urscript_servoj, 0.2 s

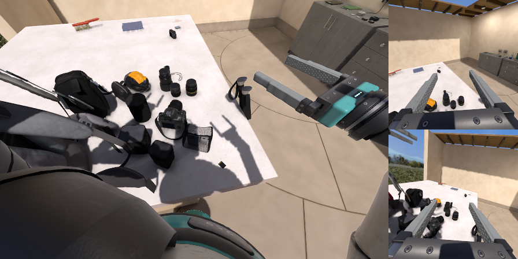R joints 9 23 1 143 -115 61 -17, 381 -38 488, 61 79 -7, 79 -61 9, 80. L joints 75 122 -40 139 69 -38 -123, 354 364 678, 99 8 -12, 9 -99 7, 80. Torso joints 534. Camera 77 25 652, 53 20 -82, 36 -93 0
servoj([0.1503, 0.4040, 0.0107, 2.5020, -2.0094, 1.0708, -0.3031]) # right
rq_move(0) # right
servoj([1.3066, 2.1335, -0.7003, 2.4331, 1.2107, -0.6653, -2.1534]) # left
rq_move(0) # left
set_torso([0.534])

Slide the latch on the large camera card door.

servoj([0.1511, 0.4044, 0.0110, 2.5017, -2.0089, 1.0710, -0.3022]) # right
servoj([1.3312, 2.0540, -0.8116, 2.3859, 1.1750, -0.6682, -2.1215]) # left
